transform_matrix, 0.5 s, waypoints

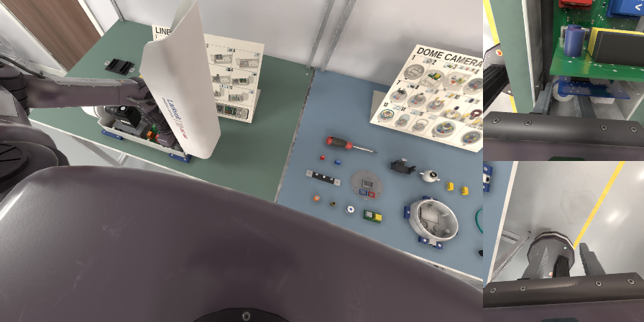R 109 -539 1054, -1 0 -100, -87 -50 0, 50. L 395 368 879, 0 -17 -99, 100 0 0, 31. Base. Head 20 66. Camera 108 20 1608, 38 14 -91, 34 -94 0
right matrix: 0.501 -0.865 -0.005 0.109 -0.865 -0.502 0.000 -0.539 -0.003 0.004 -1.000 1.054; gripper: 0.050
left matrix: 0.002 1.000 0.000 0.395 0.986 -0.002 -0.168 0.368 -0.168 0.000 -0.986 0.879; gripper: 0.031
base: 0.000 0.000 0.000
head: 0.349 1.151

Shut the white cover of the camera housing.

right matrix: 0.500 -0.866 -0.007 0.109 -0.866 -0.500 0.007 -0.539 -0.010 0.003 -1.000 1.054
left matrix: 0.004 1.000 -0.001 0.395 0.986 -0.004 -0.168 0.369 -0.168 -0.001 -0.986 0.879; gripper: 0.046
